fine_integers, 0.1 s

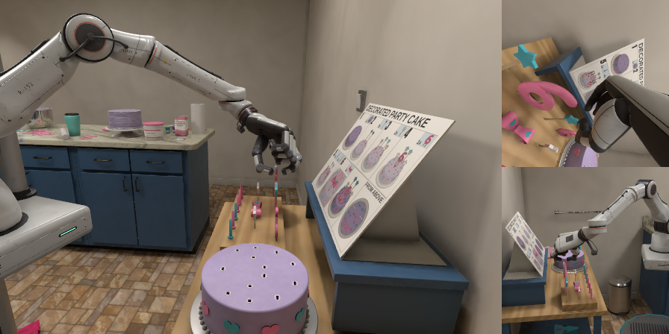R 636 440 1046, 23 -53 -81, 96 28 8, 9, tips 24 45 154, 25 88 156, 9 62 105, -14 57 94, -30 55 84. Camera 827 -350 1306, -32 91 -28, 94 33 2
63641,43994,104648,15674,20390,-4027,888,2442,4498,15445,2530,8837,15616,920,6194,10534,-1412,5684,9400,-2999,5535,8434

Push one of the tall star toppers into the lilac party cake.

63578,43314,103122,15683,20385,-4009,922,2436,4521,15441,2525,8844,15617,917,6198,10549,-1422,5693,9424,-2951,5537,8428
